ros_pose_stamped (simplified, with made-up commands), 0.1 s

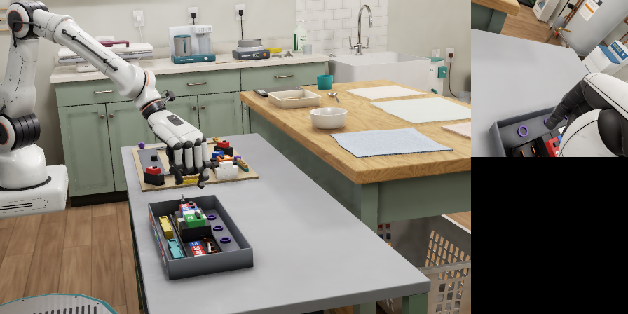R 538 -428 117, 2 0 -100, 67 -74 1, 31, tips 21 31 177, 22 103 178, 9 62 105, -14 58 94, -30 55 85. Base. Camera 334 -1938 605, 21 94 -27, 97 -23 -5
pose: {position: {x: 0.5381, y: -0.4276, z: 0.1174}, orientation: {x: 0.933, y: 0.361, z: 0.010, w: 0.002}}
gripper: {position: 0.0307}
thumb: {thumb_x: 0.0209, thumb_y: 0.0306, thumb_z: 0.1766}
index: {index_x: 0.0215, index_y: 0.1034, index_z: 0.1780}
middle: {middle_x: 0.0092, middle_y: 0.0618, middle_z: 0.1049}
ring: {ring_x: -0.0141, ring_y: 0.0576, ring_z: 0.0937}
little: {little_x: -0.0300, little_y: 0.0549, little_z: 0.0846}
base: {forward: 0.0000, left: 0.0000, turn_left: 0.000}

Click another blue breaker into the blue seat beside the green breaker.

pose: {position: {x: 0.5402, y: -0.4091, z: 0.1173}, orientation: {x: 0.955, y: 0.297, z: 0.005, w: 0.001}}
gripper: {position: 0.0306}
thumb: {thumb_x: 0.0210, thumb_y: 0.0304, thumb_z: 0.1766}
index: {index_x: 0.0215, index_y: 0.1032, index_z: 0.1780}
middle: {middle_x: 0.0092, middle_y: 0.0617, middle_z: 0.1043}
ring: {ring_x: -0.0142, ring_y: 0.0576, ring_z: 0.0934}
little: {little_x: -0.0303, little_y: 0.0553, little_z: 0.0840}
